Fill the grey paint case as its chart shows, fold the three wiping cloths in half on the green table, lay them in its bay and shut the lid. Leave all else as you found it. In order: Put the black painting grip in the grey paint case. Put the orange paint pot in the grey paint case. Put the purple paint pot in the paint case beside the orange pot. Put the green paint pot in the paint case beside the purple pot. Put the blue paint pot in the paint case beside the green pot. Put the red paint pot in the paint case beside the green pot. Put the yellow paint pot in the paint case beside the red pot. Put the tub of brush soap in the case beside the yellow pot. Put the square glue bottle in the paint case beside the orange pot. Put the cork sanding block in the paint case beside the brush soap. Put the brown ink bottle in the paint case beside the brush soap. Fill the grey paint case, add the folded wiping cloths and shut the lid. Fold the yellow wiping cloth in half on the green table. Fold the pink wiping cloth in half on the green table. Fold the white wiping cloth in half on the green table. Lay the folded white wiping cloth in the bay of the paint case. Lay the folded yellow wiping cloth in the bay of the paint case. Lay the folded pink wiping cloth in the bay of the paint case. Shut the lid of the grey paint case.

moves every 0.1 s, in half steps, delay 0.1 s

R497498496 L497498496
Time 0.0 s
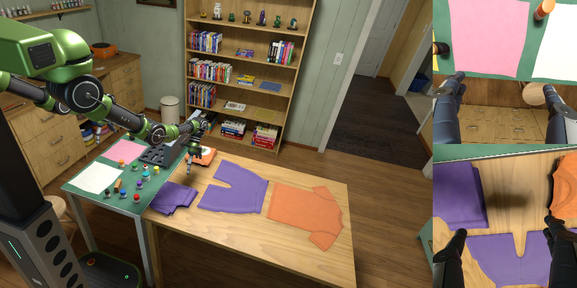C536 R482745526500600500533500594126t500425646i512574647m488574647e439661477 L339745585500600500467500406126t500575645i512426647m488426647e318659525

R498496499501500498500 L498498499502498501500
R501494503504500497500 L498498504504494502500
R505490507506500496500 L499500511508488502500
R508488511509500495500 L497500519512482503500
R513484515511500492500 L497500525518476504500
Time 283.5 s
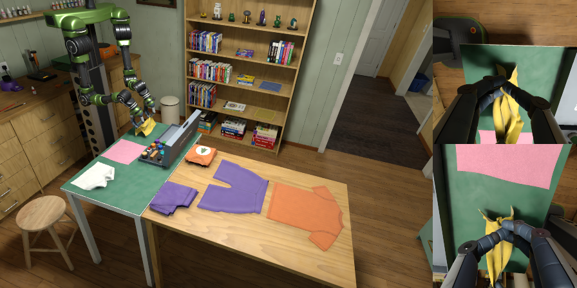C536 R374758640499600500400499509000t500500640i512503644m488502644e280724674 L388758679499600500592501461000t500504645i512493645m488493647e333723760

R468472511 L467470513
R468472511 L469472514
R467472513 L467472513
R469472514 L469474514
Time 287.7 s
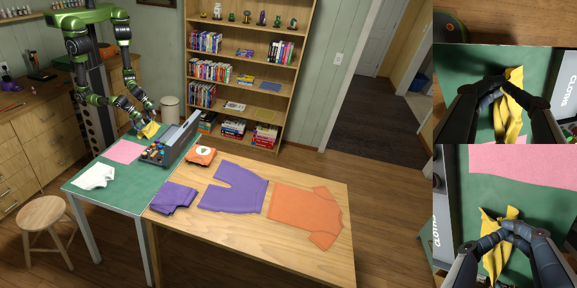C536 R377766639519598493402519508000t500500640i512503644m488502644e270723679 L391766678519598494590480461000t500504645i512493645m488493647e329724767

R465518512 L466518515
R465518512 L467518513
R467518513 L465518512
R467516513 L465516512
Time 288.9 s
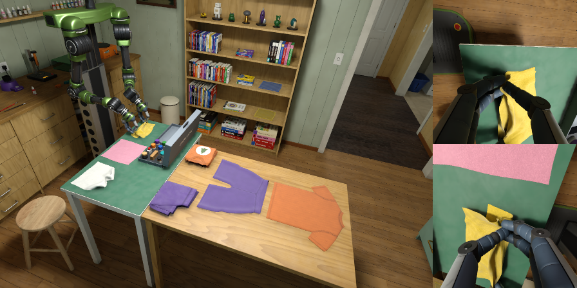C536 R363773644519598493402519508000t500500640i512503644m488502644e256718685 L376773683519598494590480461000t500504645i512493645m488493647e325725776

R484506506 L484506506
R491504505
hold
hold
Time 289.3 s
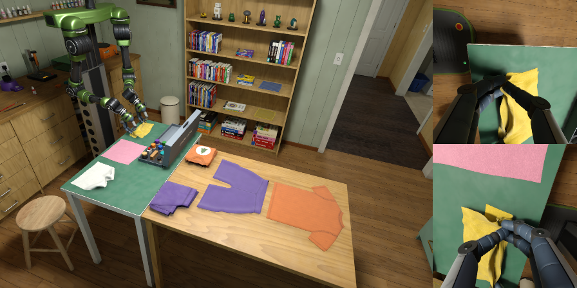C536 R360774645519598493402519508000t500500640i512503644m488502644e254717687 L374774684519598494590480461000t500504645i512493645m488493647e324725778

hold
hold
hold
hold
L500500500
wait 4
Ri500488494 Lt500477485i500515492m500522488
R497498501t500502498i500498498m500498498 L497498501t500489492i500505497m500510494
R495498502t500482504i500515502m500516502 L495498502t500512499i500488501m500490499
Rt500472505i500520502m500521502 Lt500523501i500478502m500478500
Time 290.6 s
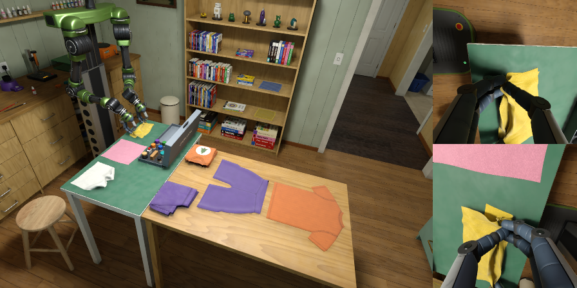C536 R360775645519598493402519508000t500499640i512504644m488502644e254717687 L374775684519598494590480461000t500504645i512493645m488493647e324725778

R494500504t500472505i500524503m500525503 L494500504t500529502i500477502m500475501
R494500504 L494500504t500518502i500486501m500484501
R492500503 L494500504t500508500
R492498503i500504500m500504500 L492498503
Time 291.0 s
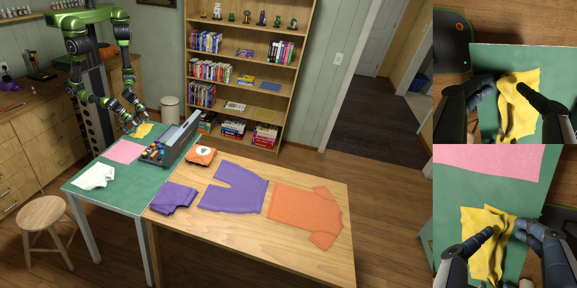C536 R359775645519598493402519508039t500471645i512527647m488526647e253717687 L373775684519598494590480461042t500530646i512471647m488471647e324725778

R492498503 L494498504
R494496504 L494496504
R494494504501500503500 L494494504501500503500
R496488503502500505500 L496488503502500505500
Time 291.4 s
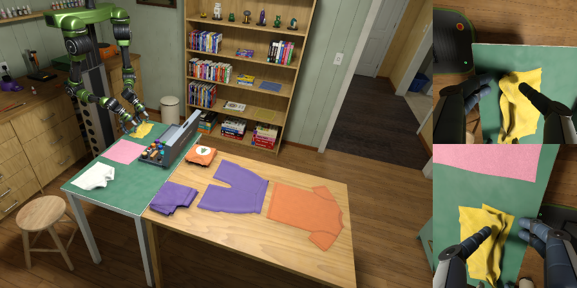C536 R358774646519598493402519508044t500469646i512530647m488530647e252716688 L372774685519598494590480461046t500532645i512470647m488469647e324725779

R499482502504500511500 L497482501502500510500
R502476501505500513500 L500476500503500512500
R503472499504500515500 L501472498505500513500
R503472499504500515500 L503472499506500514500
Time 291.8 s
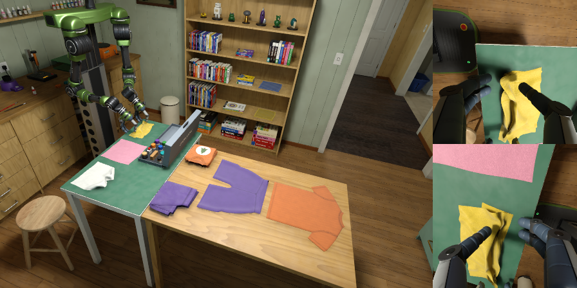C536 R358772646515599495402515509045t500469646i512531647m488530647e254717687 L371772685515599495591484461046t500532645i512470647m488469647e324725778

R502472501505500513500 L503474499506500514500
R500476500505500512500 L502476501505500512500
L502482501503500508500
hold
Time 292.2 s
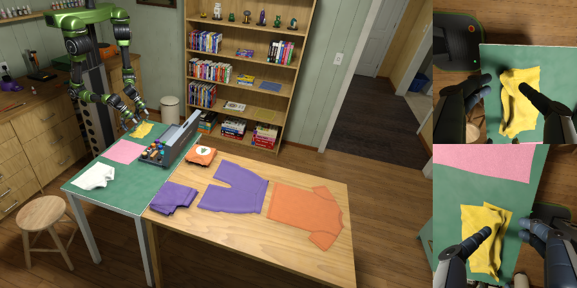C536 R358768646508600497401508509045t500469646i512531647m488530647e258719685 L372768685508600498592492461046t500532645i512470647m488469647e325725774

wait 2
L497500501
hold
Rt500496500i500504500m500504500
R497500496499500502500t500488500i500512500m500512500
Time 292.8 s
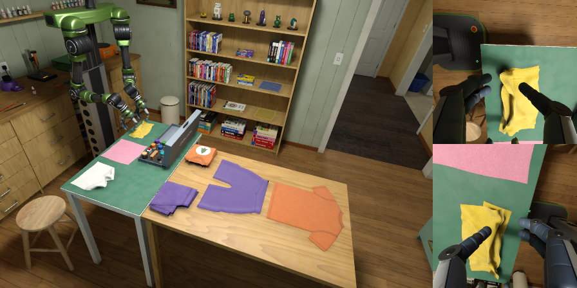C536 R358767646506600498401506509045t500469646i512531647m488530647e259719684 L372767685506600498592494461046t500532645i512470647m488469647e326725774

R495502491501500503500t500480500i500520500m500520500
R491504482500498504500t500482500i500518500m500518500
R489506477502498505500
R486508473501496507500
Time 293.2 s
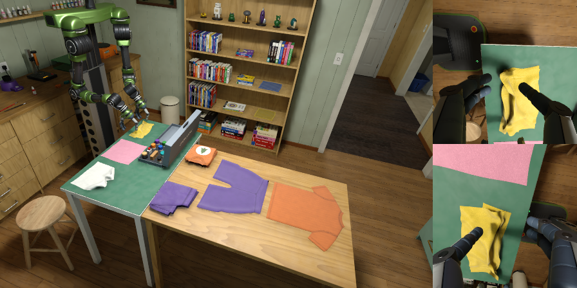C536 R358768645505600498401505509074t500454646i512545647m488545647e260719684 L372767685506600498592494461046t500532645i512470647m488469647e326725774

R485510471503498508500
R485510471502498510500
R485510471503498508500
R485512475501498507500
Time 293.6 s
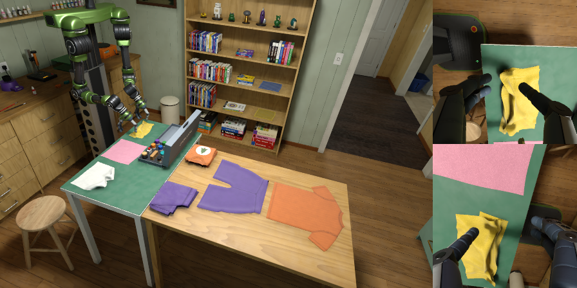C536 R355769640501600499400501507089t500446646i512552647m488552647e263720686 L372767685506600498592494461046t500532645i512470647m488469647e326725774

R488512479502498505500
R490514484500498504500
R495514488
R496516494
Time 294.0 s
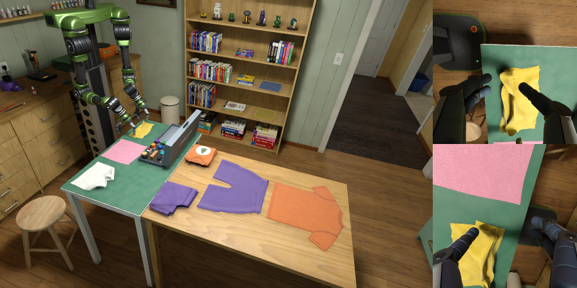C536 R354771637497600500400497506089t500446646i512552647m488552647e266721686 L372767685506600498592494461046t500532645i512470647m488469647e326725774

R497516496
R496514498
R496510498
R498506499
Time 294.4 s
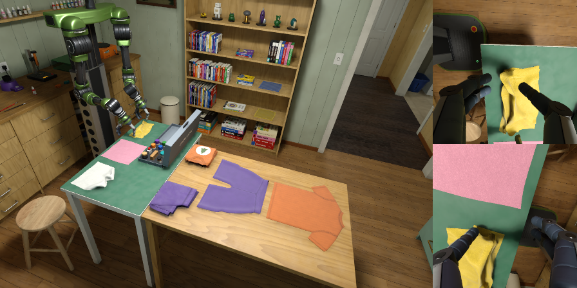C536 R353774636497600500400497506089t500446646i512552647m488552647e267721686 L372767685506600498592494461046t500532645i512470647m488469647e326725774

hold
hold
hold
R499502502
hold
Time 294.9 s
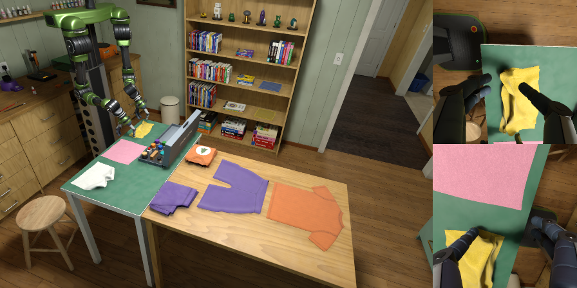C536 R353775635497600500400497506089t500446646i512552647m488552647e267721686 L372767685506600498592494461046t500532645i512470647m488469647e326725774

R499504502501500503500
R499506502
R499506502
R499506502499500502500
